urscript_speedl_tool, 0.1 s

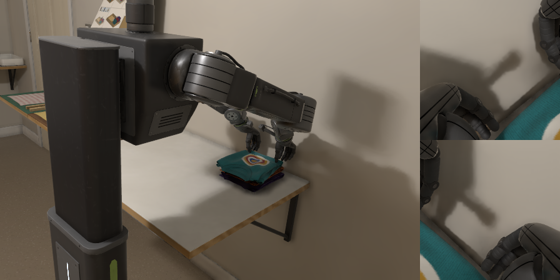R 308 532 1254, -11 99 8, 59 0 81, 23, tips 12 22 104, 17 57 105, 3 57 105, -10 57 102, -24 58 91. L 214 532 1337, 10 99 -11, -74 0 -67, 23, tips 12 -21 104, 18 -57 105, 3 -57 105, -11 -57 102, -24 -59 91. Base. Camera 1385, 2 35 94, 100 -7 0

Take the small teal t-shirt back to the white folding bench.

speedl(in_tool([0.000, 0.000, 0.000, 0.00, 0.00, 0.00]), a=5) # right
rq_move(184) # right
set_thumb([0.000, 0.000, 0.000]) # right
set_index([0.000, 0.000, 0.000]) # right
set_middle([0.000, 0.000, 0.000]) # right
set_ring([0.000, 0.000, 0.000]) # right
set_little([0.000, 0.000, 0.000]) # right
speedl(in_tool([0.000, 0.000, 0.000, 0.00, 0.00, 0.00]), a=5) # left
rq_move(183) # left
set_thumb([0.000, 0.000, 0.000]) # left
set_index([0.000, 0.000, 0.000]) # left
set_middle([0.000, 0.000, 0.000]) # left
set_ring([0.000, 0.000, 0.000]) # left
set_little([0.000, 0.000, 0.000]) # left
set_base([0.000, 0.000, 0.00])
